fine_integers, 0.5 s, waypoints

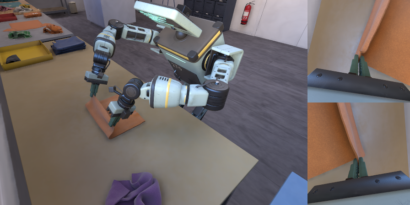R 682 -111 68, 45 11 -88, 89 -6 45, 4. L 695 157 69, 45 -26 -86, -89 -13 -43, 5. Base. Camera 884 720 626, -47 -63 -61, -80 60 0
68193,-11057,6797,20360,19704,6051,391,69524,15742,6868,-21371,19816,-7902,538,0,0,0

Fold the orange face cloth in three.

65380,-10867,4369,18973,18266,7402,605,67296,15921,4404,-19934,18185,-8842,467,8,-3,0
